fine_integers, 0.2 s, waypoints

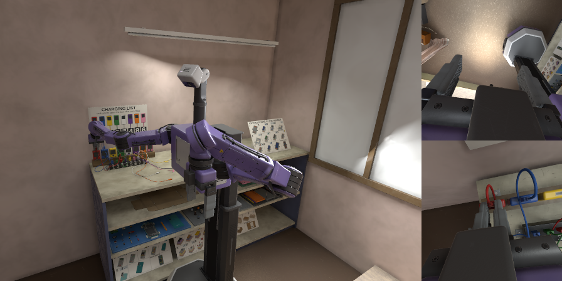R 419 -809 140, 1 -52 -85, -100 2 -2, 11. L 307 465 349, 0 0 -100, 0 -100 0, 94. Base. Camera 635 1026 753, -51 -80 -30, -85 53 4
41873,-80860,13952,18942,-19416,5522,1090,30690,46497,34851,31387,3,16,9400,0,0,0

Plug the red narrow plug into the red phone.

41975,-80821,13944,18941,-19415,5522,0,30801,46260,34925,31412,6,0,9400,21,0,4
